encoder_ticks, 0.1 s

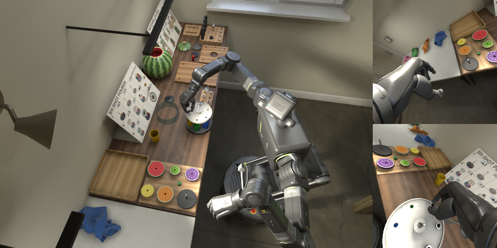R joints 103 72 -72 114 95 -70 26, 477 -259 164, -8 19 -98, 93 37 0, 4, tips 18 32 124, 16 58 125, 7 45 63, -10 43 55, -22 42 50. L joints 127 70 -67 107 90 -103 36, 435 350 319, 0 0 -100, -100 0 0, 33, tips 15 -13 125, 15 -80 126, 6 -43 74, -10 -41 66, -22 -39 59. Torso joints 174. Base. Camera 567 596 1314, -5 -55 -83, -99 13 -3
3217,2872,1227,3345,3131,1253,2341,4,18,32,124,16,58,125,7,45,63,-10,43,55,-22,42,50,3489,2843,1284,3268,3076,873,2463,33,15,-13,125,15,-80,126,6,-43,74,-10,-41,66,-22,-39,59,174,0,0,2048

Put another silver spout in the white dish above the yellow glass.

3212,2883,1227,3365,3111,1270,2345,0,18,51,118,20,39,117,7,45,63,-10,43,56,-22,42,50,3489,2843,1284,3268,3076,873,2463,34,15,-13,125,15,-79,126,6,-43,74,-10,-40,65,-21,-39,59,174,0,0,2048
